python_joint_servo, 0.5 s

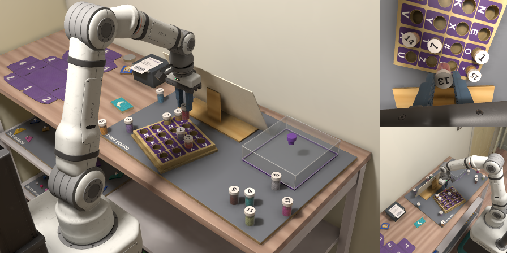R joints -7 15 110 0 55 6, 522 61 139, 0 0 -100, -1 100 0, 27. Torso joints 434. Base. Camera -397 -885 996, 57 58 -58, 68 -73 -5
arm.servo_j([-0.129, 0.261, 1.912, 0.005, 0.968, 0.113])
arm.gripper.move(0.027)
torso.move(0.434)
base.move(0.000, 0.000, 0.000)

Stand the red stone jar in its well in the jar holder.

arm.servo_j([0.034, 0.276, 2.008, -0.003, 0.858, -0.046])
arm.gripper.move(0.024)
